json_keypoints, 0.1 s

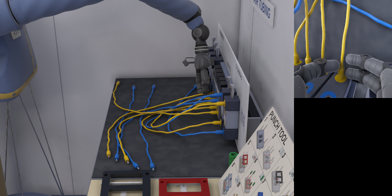R 927 -14 55, 6 -36 -93, -2 93 -36, 11, tips 0 -18 158, 15 14 160, -15 16 159. Base. Camera 774 -1791 821, -5 91 -40, 100 4 -3
{"arm": {"points": [919.3, 29.4, 166.6, 926.9, -27.8, 60.2, 926.2, 0.7, 49.3], "thumb": [0.0, -18.0, 158.3], "index": [15.2, 14.4, 159.7], "middle": [-15.2, 15.7, 159.2]}, "base": [0.0, 0.0, 0.000]}

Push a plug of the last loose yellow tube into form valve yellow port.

{"arm": {"points": [907.2, 32.4, 179.8, 914.8, -30.3, 75.6, 913.8, 9.1, 60.4], "thumb": [0.0, -23.0, 158.3], "index": [15.2, 21.4, 159.7], "middle": [-15.2, 20.7, 160.2]}}
